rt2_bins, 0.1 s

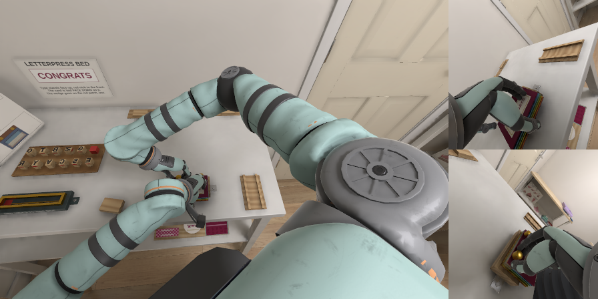R 409 -162 868, 0 0 -100, -59 -80 0, 21, tips 13 23 104, 18 56 105, 3 56 105. L 320 -174 862, 2 -2 -100, -49 87 -2, 53, tips 13 -7 104, 18 -72 106, 3 -72 105. Base. Head -40 49. Camera 90 -50 1416, 45 -42 -79, -64 -77 5

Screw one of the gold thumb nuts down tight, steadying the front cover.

0 128 128 128 128 128 127 201 129 130 128 128 126 128 128 125 128 128 128 128 128 128 128 85 128 128 128 128 128 128 128 128 128 128 128 128 128 128
